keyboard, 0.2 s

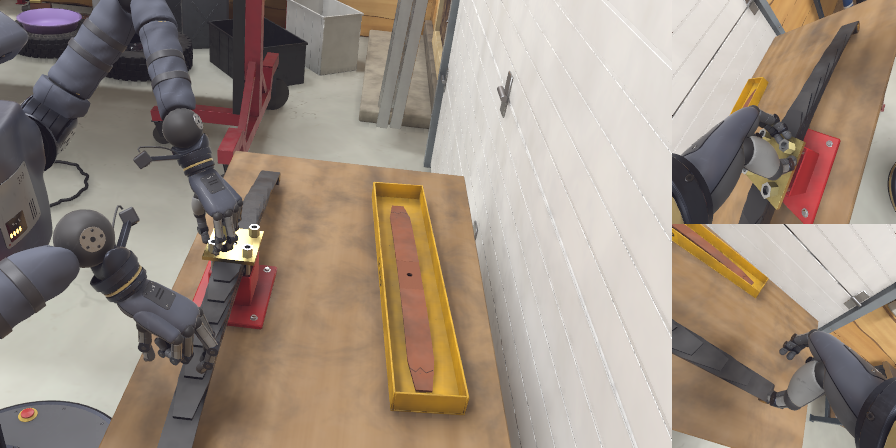R -168 691 716, 0 100 0, 100 0 -10, 61, tips 15 9 125, 24 85 126, 6 85 126, -10 40 66, -22 39 60. L -173 744 1082, 0 100 0, -73 0 69, 27, tips 15 -26 124, 23 -68 125, 6 -68 125, -10 -40 66, -22 -39 60. Base. Camera 892, 5 53 85, 100 -8 0

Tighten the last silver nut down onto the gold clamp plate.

L> d1 q12 x1
